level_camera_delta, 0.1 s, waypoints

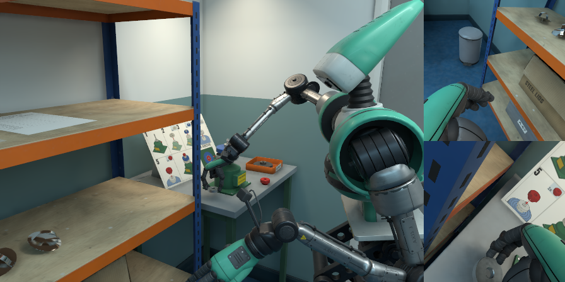R 5 525 1339, 0 100 0, -90 0 44, 38, tips 15 18 124, 25 72 126, 6 71 126, -10 40 60, -21 39 54. L -8 494 724, -41 71 58, 71 -16 69, 96, tips 15 12 123, 21 -106 124, 4 -106 125, -13 -107 122, -28 -104 102. Base. Camera 569, 0 24 97, 100 0 0

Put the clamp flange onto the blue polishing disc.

R500420500500499500485t500510499i499494499m500495499r500501497l500501498 L501500499501500501500 B500500500
